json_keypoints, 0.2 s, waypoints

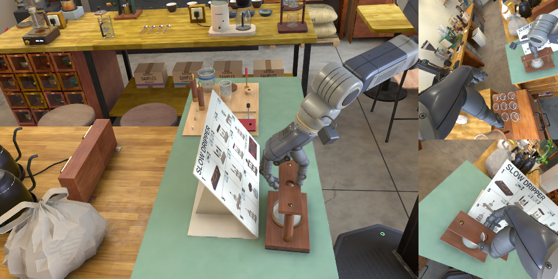R 569 138 1064, -14 9 -99, 91 -37 -16, 34, tips 16 22 124, 23 71 125, 7 71 125, -10 43 56, -22 42 50. L 362 369 1349, 0 0 -100, -100 0 0, 96, tips 15 12 123, 21 -106 124, 4 -106 125, -13 -107 122, -28 -104 102. Base. Camera 827 661 1613, -14 -79 -60, -97 24 -8
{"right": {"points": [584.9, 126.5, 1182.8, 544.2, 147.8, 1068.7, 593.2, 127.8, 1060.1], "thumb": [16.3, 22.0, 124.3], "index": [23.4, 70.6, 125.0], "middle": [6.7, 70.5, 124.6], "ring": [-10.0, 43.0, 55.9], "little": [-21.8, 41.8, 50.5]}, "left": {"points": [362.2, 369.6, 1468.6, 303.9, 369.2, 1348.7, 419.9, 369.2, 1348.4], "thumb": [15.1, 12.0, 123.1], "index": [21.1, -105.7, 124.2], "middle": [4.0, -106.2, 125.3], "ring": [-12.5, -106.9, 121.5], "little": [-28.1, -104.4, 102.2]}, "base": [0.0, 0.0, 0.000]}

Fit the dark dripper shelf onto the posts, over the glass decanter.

{"right": {"points": [584.7, 126.6, 1183.3, 551.0, 145.0, 1068.0, 586.1, 130.7, 1061.8], "thumb": [19.7, 54.7, 112.8], "index": [22.2, 56.1, 121.7], "middle": [6.0, 57.3, 120.4], "ring": [-10.1, 43.3, 55.8], "little": [-21.4, 41.8, 50.5]}, "left": {"points": [361.9, 369.6, 1468.6, 303.7, 369.3, 1348.7, 419.7, 369.3, 1348.5]}}
